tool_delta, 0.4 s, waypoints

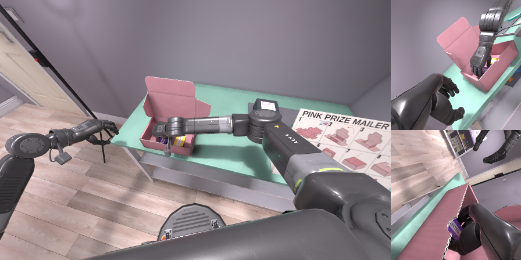R -157 569 401, 9 91 40, -98 0 21, 38, tips 16 19 125, 21 72 126, 4 72 126, -12 71 122, -27 68 110. L -356 459 321, 18 94 29, -50 34 -79, 34, tips 15 -22 124, 21 -71 125, 4 -72 125, -12 -72 121, -28 -74 110. Base. Head -10 50. Camera 1390, 1 79 62, 100 -1 0

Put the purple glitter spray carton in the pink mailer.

R500500500500500500515t500492500i500509500m500509500r500509500l500511500 L500500500t500500500i500500500m500500500r500500500l500500500 B500500500
